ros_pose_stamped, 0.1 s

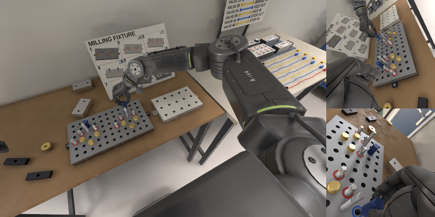R 568 -58 95, 0 -1 -100, 34 94 -1, 12, tips 13 27 104, 20 52 105, 4 52 105, -8 35 47, -18 35 43. L 429 339 209, 0 0 -100, -42 91 0, 81, tips 13 10 103, 18 -89 104, 3 -90 105, -11 -90 102, -24 -88 86. Base. Camera 121 -31 583, 55 -28 -79, -45 -89 0
right_pose: {position: {x: 0.5678, y: -0.0577, z: 0.0948}, orientation: {x: -0.171, y: -0.985, z: 0.004, w: 0.002}}
right_gripper: {position: 0.0124}
right_thumb: {thumb_x: 0.0127, thumb_y: 0.0268, thumb_z: 0.1039}
right_index: {index_x: 0.0197, index_y: 0.0519, index_z: 0.1051}
right_middle: {middle_x: 0.0045, middle_y: 0.0517, middle_z: 0.1052}
right_ring: {ring_x: -0.0085, ring_y: 0.0350, ring_z: 0.0473}
right_little: {little_x: -0.0181, little_y: 0.0353, little_z: 0.0430}
left_pose: {position: {x: 0.4291, y: 0.3385, z: 0.2087}, orientation: {x: -0.215, y: 0.977, z: 0.001, w: 0.002}}
left_gripper: {position: 0.0806}
left_thumb: {thumb_x: 0.0127, thumb_y: 0.0103, thumb_z: 0.1033}
left_index: {index_x: 0.0177, index_y: -0.0890, index_z: 0.1043}
left_middle: {middle_x: 0.0033, middle_y: -0.0895, middle_z: 0.1052}
left_ring: {ring_x: -0.0105, ring_y: -0.0901, ring_z: 0.1021}
left_little: {little_x: -0.0236, little_y: -0.0879, little_z: 0.0857}
base: {forward: 0.0000, left: 0.0000, turn_left: 0.000}

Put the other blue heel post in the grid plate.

right_pose: {position: {x: 0.5679, y: -0.0523, z: 0.0795}, orientation: {x: -0.171, y: -0.985, z: 0.002, w: 0.000}}
right_gripper: {position: 0.0001}
right_thumb: {thumb_x: 0.0146, thumb_y: 0.0432, thumb_z: 0.0980}
right_index: {index_x: 0.0182, index_y: 0.0428, index_z: 0.1023}
right_middle: {middle_x: 0.0044, middle_y: 0.0438, middle_z: 0.1019}
right_ring: {ring_x: -0.0088, ring_y: 0.0345, ring_z: 0.0478}
right_little: {little_x: -0.0178, little_y: 0.0353, little_z: 0.0431}
left_pose: {position: {x: 0.4291, y: 0.3381, z: 0.2094}, orientation: {x: -0.215, y: 0.977, z: 0.001, w: 0.002}}
base: {forward: 0.0000, left: -0.0002, turn_left: 0.000}
